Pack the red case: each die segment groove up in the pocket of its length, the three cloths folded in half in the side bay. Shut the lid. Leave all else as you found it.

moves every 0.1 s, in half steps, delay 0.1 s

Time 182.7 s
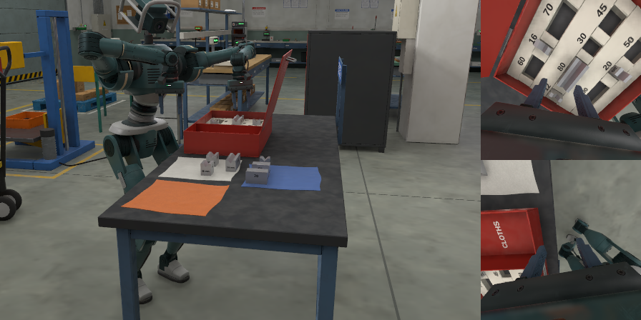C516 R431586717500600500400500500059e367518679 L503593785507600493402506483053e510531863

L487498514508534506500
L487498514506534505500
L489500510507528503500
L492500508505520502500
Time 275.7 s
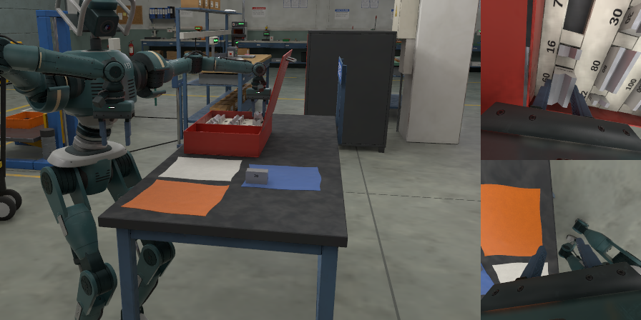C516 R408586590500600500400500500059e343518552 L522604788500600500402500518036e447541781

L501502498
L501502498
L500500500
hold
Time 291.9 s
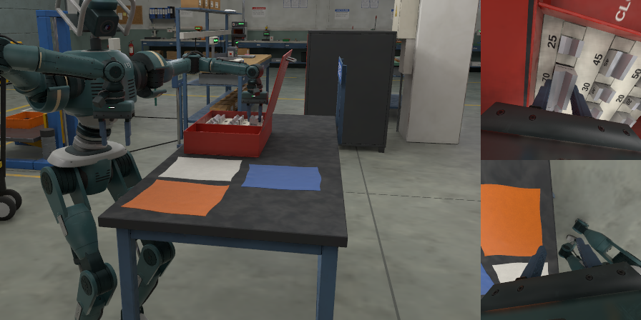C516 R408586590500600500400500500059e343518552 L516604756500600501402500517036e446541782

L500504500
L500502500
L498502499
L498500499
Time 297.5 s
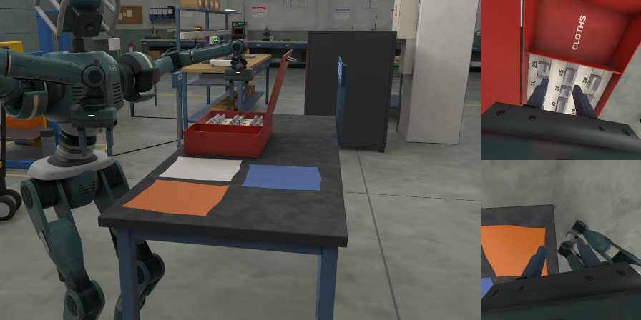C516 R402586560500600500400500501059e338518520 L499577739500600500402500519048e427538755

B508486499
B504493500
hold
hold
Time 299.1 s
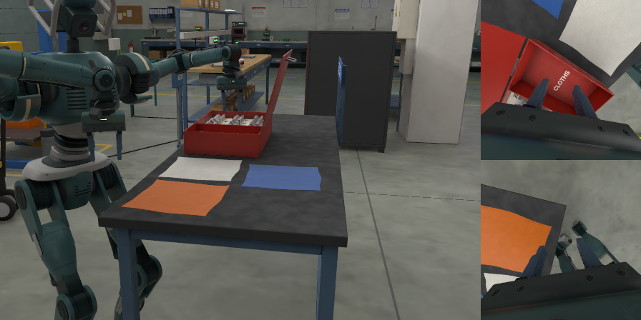C516 R409589559500600500404500471059e350518515 L492580693500600500402500480048e438539744

R525508522501476498500 L482512398499468502500
R523508521500476500500 L483510396497466501500
R523506523500476500500e534498513 L483510396497466501500
R524506524500476500500e534500513 L483510396500466500500
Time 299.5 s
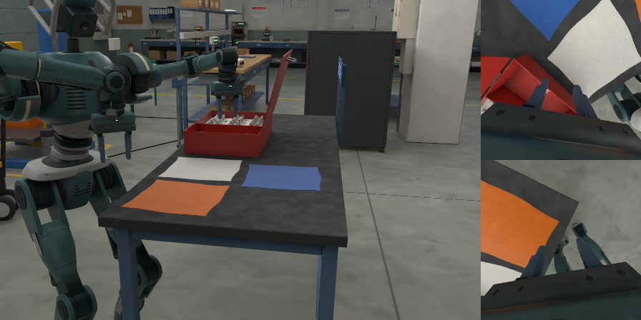C516 R414591564500600500411500454059e357519517 L488583671500600500409500458048e452542736

R525508522500476500500e534502513 L482510398500468500500
R523508521500474500500 L482510398498468499500
R523508521500476500500 L484510399497468501500
R523510521500476500500 L484512399499468502500
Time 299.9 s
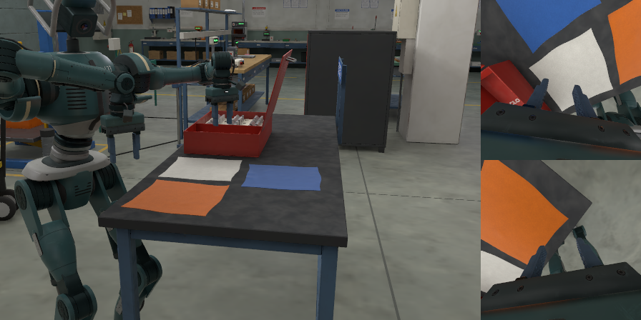C516 R419592569500600500421500439059e365519520 L484585649501600500422501437048e469548721

R522512521500476500500 L486518398499470502500
R519514522500476500500 L489522397498472499500
R519514522501476498500 L492528400498476499500e533516407
R519516522501474498497 L494532401500478500500
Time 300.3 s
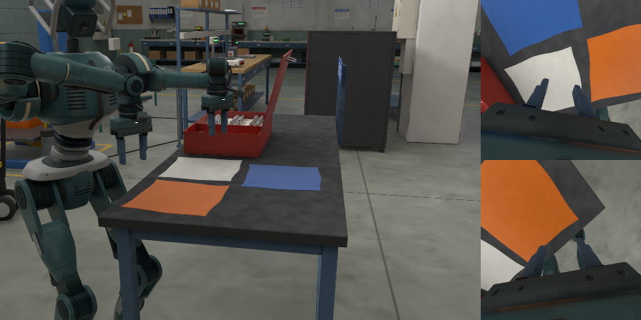C516 R424595574500600500433500426059e371522522 L481588628500600500438500422048e480553700

R519520522500474500500 L495534399500478500500
R519520522500476500500 L495534399498478499500
R514522522500476500500 L496532402498478499500
R515522520500476500496 L495532404497478501500
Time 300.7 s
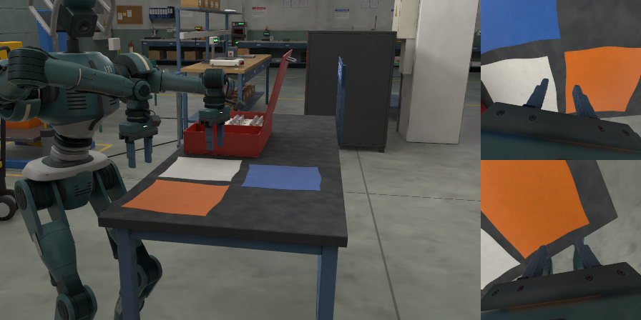C516 R427598578500600500447500415056e377525525 L480595609500600501449501414048e484557679

R515524520500476500500 L495534404497480501500
R515524520500476500500 L495534404500480500503
R512520516500480500500e521508516 L495528417500482500500
R510516513500484500500 L497522433498486499500
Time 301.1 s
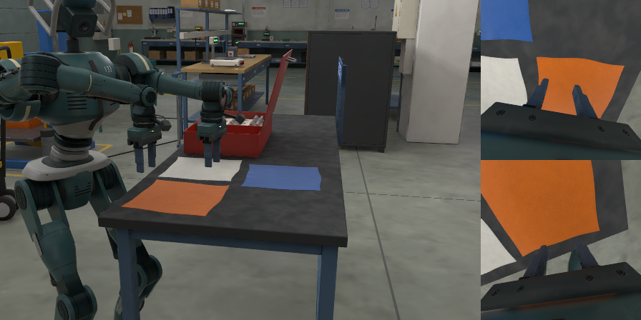C516 R431603583500600500465500406052e383528528 L479603585500600501465501406049e483561659

R507510510501488498500 L499516453498490499500
R503508508501492498497 L499512469498492499500
R503504503500496500497 L501506483
R501502503
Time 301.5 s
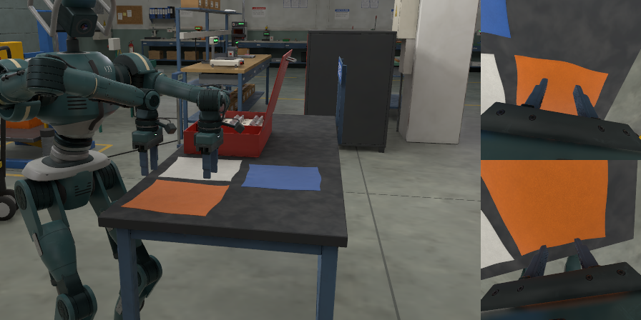C516 R433606585500600500474500404050e385529530 L478606574500600500474500403051e480562649

hold
hold
hold
hold
R500510500 L499510502
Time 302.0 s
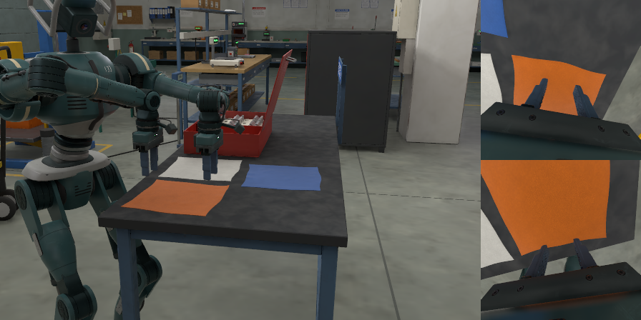C516 R433606586500600500474500403049e385530530 L478606573500600500474500403051e480562648

R499522502 L499522502
R498538504 L499538502
R500548504500502500500 L500546500500502500500e498512504
R500552504 L500552500
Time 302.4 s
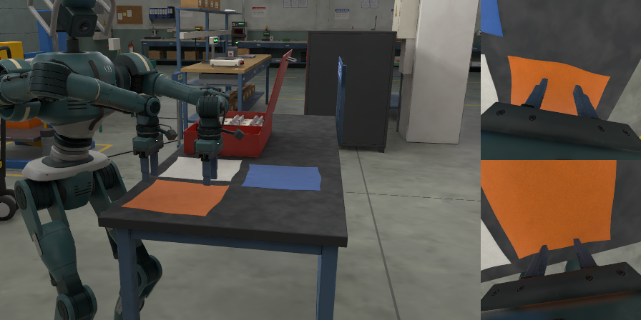C516 R432612586500600500474500403049e386532531 L478612574500600500474500403051e479564649

R498548504 L499550502
R498540504 L497540501
R498530504 L498530499
R499520502 L500520500500502500500
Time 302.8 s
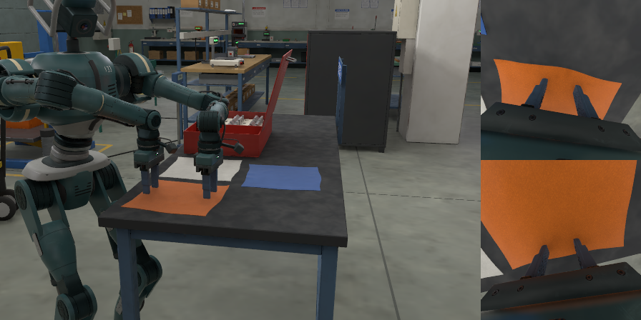C516 R432621587500600500473500404049e389538532 L478621574500600500473500404051e478568649

R499514502 L500514500
R502510501 L500508500
R502512501500502500500 L500508500
hold
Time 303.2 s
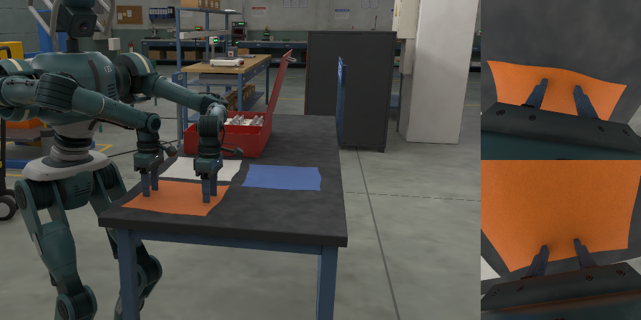C516 R432623587500600501473501404049e389539532 L478624574500600500472500404051e478569649

hold
R502508501
R501506503498500499494 L502504501502500501491
hold
R500504500
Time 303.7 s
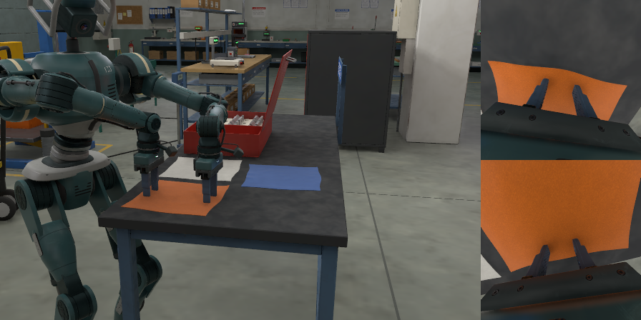C516 R432623588500600500473501404043e389539532 L478624574500600501472501404043e478569649

L500504500
hold
R499506497499500502494 L500504500499500502495
hold
hold
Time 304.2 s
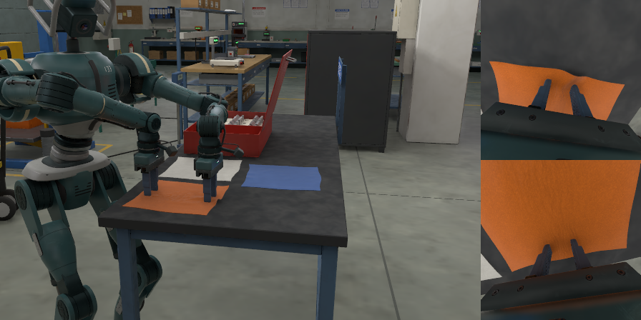C516 R432623588500600501473501404038e389539532 L478624574500600500472500404037e478569649

R500504496500502500493 L500504500500498500493
hold
hold
hold
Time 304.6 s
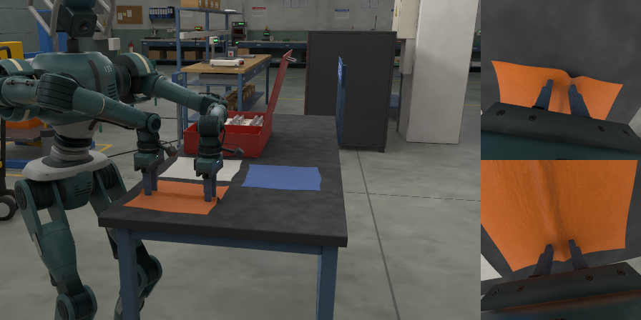C516 R432623588500600501472501404031e389540532 L478624574500600500473500404031e478569649

R499504497497500501494 L501504498500500500494
hold
hold
R499506497500500500493 L500504500500500500493
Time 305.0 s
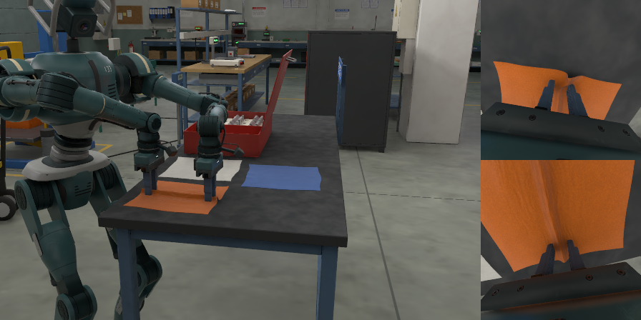C516 R432623588500600500472500404025e389539532 L478624574500600501473501404025e478569649

hold
hold
L500504500
R499504497499500502494 L500504500499500502494
hold
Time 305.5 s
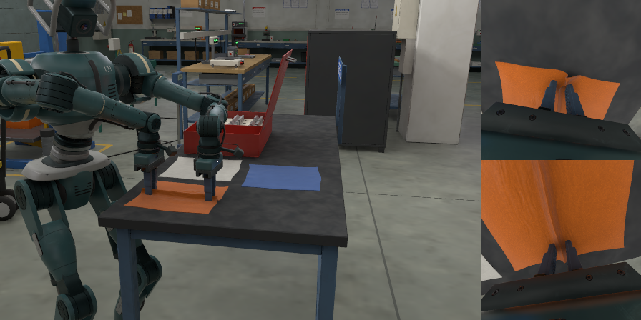C516 R432623588500600501472501404019e389540532 L478624574500600500473501404019e478569649

hold
hold
R499504497498500499493 L500504500500500500494
R499504497498500499493 L500504500500500500494
